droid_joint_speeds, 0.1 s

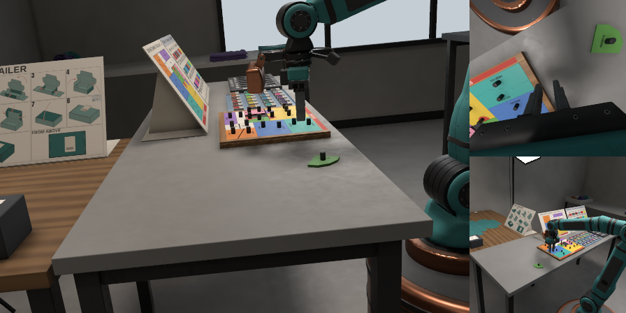R joints -17 -16 124 -1 73 16, 459 120 77, 0 -1 -100, -3 100 -1, 22. Camera 377 1248 331, 21 -93 -30, -98 -19 -9

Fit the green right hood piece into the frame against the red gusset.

[-0.66, 0.04, -0.02, 0.00, -0.02, 0.66, 0.80]
